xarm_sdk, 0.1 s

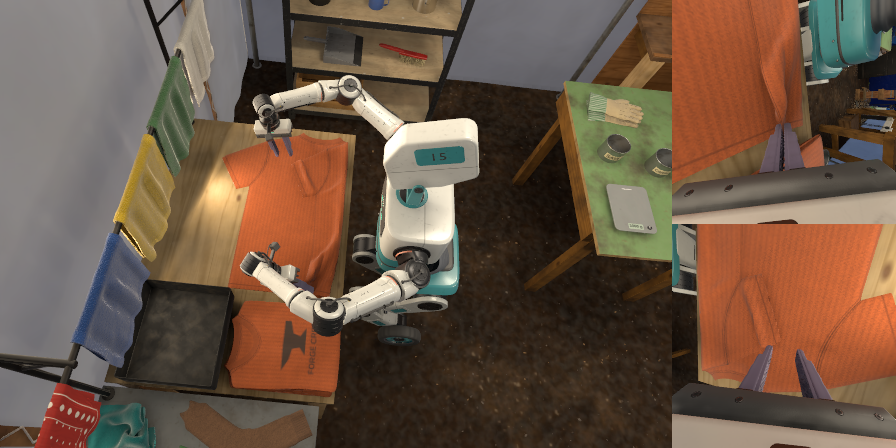R 525 -267 882, -21 0 -98, 98 1 -21, 43. L 363 256 832, -66 -1 -75, -75 0 66, 3. Base. Camera 306 747 2304, -1 -46 -89, -99 -9 6
right.set_servo_cartesian([524.5, -266.5, 881.7, -167.7, 0.0, 90.8])
right.set_gripper_position(285)
left.set_servo_cartesian([363.3, 255.8, 832.4, 138.6, -0.2, -89.5])
left.set_gripper_position(21)
base.move(0.0, 0.0, 0.0)

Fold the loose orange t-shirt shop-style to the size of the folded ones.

right.set_servo_cartesian([524.4, -266.5, 881.9, -167.7, 0.0, 90.8])
left.set_servo_cartesian([357.9, 256.3, 839.7, 140.8, 0.2, -89.5])
left.set_gripper_position(13)
base.move(0.1, 0.0, 0.0)
